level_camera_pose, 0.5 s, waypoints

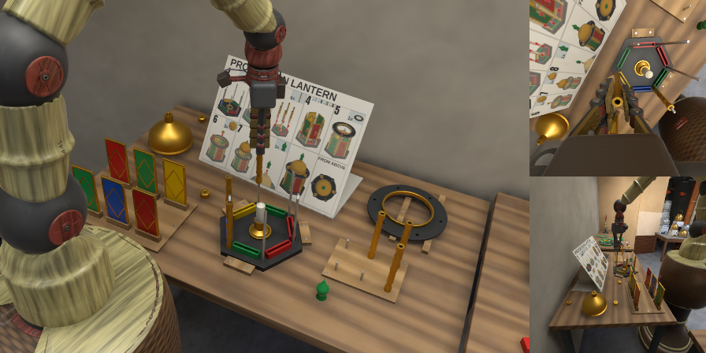R 19 713 954, 1 100 0, 7 0 -100, 13. Base. Camera 929, 3 65 76, 100 -4 0
R505678489501600500507500400013 B500500500

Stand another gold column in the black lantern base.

R505699488500600501507501400008
